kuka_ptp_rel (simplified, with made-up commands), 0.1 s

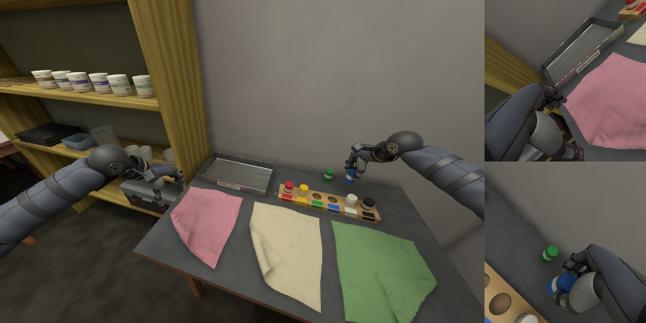R joints 77 57 -68 80 -113 65 -157, 661 -386 120, 0 0 -100, 100 0 0, 27, tips 15 25 124, 21 66 125, 3 68 126, -13 61 122, -28 63 109. L joints 49 66 -38 118 69 -73 21, 511 282 123, 1 0 -100, -93 38 -1, 79, tips 15 1 125, 21 -94 126, 4 -94 125, -12 -95 122, -28 -95 107. Torso joints 605. Base. Camera 138 7 533, 81 6 -58, 8 -100 0

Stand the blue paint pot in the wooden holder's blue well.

R: PTP_REL {A1 -0.59, A2 0.94, A3 -0.27, A4 4.93, A5 -1.47, A6 0.87, A7 3.89}
R: GRIP(12.4)
R: SET_thumb({thumb_x 0.0, thumb_y 1.5, thumb_z -0.5})
R: SET_index({index_x -0.6, index_y -1.0, index_z 0.2})
L: PTP_REL {A1 0.02, A2 -0.05, A3 -0.02, A4 -0.03, A5 -0.03, A6 -0.03, A7 0.00}
L: GRIP(79.3)
